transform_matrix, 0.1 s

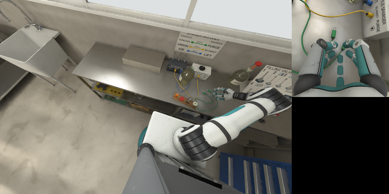R 615 -288 60, 32 63 -71, 75 -63 -22, 32, tips 0 -24 147, 23 -8 146, 14 19 147, -14 19 146, -23 -7 146. Base. Camera -1 204 909, 38 14 -92, 33 -94 0
matrix: 0.581 0.748 0.321 0.615 0.458 -0.627 0.631 -0.288 0.673 -0.219 -0.706 0.060; gripper: 0.032; thumb: 0.000 -0.024 0.147; index: 0.023 -0.008 0.146; middle: 0.014 0.019 0.147; ring: -0.014 0.019 0.146; little: -0.023 -0.007 0.146
base: 0.000 0.000 0.000

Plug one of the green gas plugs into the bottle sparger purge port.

matrix: 0.535 0.805 0.258 0.612 0.511 -0.551 0.659 -0.273 0.673 -0.221 -0.706 0.053; index: 0.023 -0.007 0.147; ring: -0.015 0.019 0.146; little: -0.023 -0.008 0.146
